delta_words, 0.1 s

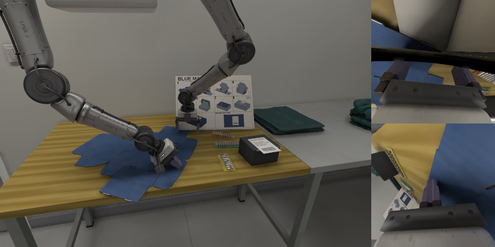R -33 465 677, 67 73 15, -71 68 -15, 0. L 8 454 975, 0 100 0, 100 0 -3, 94. Base. Camera 480, 0 40 92, 100 1 0

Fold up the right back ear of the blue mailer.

R left 2 down 12 near 5 tipnear 1 cw 1 tipleft 1 open 1 L right 6 away 5 tipaway 0
